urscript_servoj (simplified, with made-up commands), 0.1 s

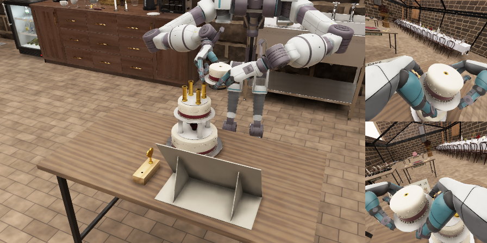R joints 62 52 -53 126 25 -77 119, 698 -150 1156, 47 54 -70, 76 -65 1, 72, tips 18 -5 153, 19 120 154, 8 56 79. L joints 91 29 -82 75 122 -51 5, 764 -75 1156, -46 -53 -72, -76 65 0, 73, tips 20 5 153, 19 -120 155, 9 -56 78. Torso joints 550. Base. Camera 2127 46 1750, -84 -20 -51, -23 97 -1
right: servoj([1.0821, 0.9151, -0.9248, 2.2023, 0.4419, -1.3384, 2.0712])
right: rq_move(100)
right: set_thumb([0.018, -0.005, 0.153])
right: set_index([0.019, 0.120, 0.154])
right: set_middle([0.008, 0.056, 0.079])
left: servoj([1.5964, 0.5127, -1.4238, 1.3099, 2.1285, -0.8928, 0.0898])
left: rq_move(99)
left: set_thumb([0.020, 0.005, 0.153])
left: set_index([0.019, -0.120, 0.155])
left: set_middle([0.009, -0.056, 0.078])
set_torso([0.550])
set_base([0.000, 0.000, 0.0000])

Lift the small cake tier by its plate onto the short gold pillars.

right: servoj([1.0589, 0.9913, -0.8946, 2.2202, 0.4555, -1.3209, 2.0992])
right: rq_move(132)
right: set_thumb([0.023, 0.002, 0.155])
right: set_index([0.020, 0.111, 0.156])
right: set_middle([0.009, 0.056, 0.079])
left: servoj([1.6054, 0.4231, -1.4258, 1.2568, 2.1269, -0.9040, 0.0894])
left: rq_move(131)
left: set_thumb([0.026, -0.003, 0.155])
left: set_index([0.021, -0.114, 0.156])
set_torso([0.551])
set_base([0.000, 0.000, 0.0001])
